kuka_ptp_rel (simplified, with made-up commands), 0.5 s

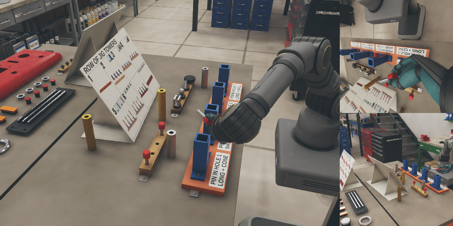R joints -51 38 14 68 -46 107 -77, 386 263 1073, 64 -76 -12, -33 -13 -94, 15, tips 13 25 104, 18 52 105, 4 53 105. Torso joints 531. Base. Camera 307 921 1521, 23 -81 -54, -96 -27 0

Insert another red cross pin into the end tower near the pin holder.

PTP_REL {A1 -3.72, A2 -3.45, A3 2.05, A4 14.13, A5 -6.25, A6 -0.84, A7 -7.55}
GRIP(0.6)
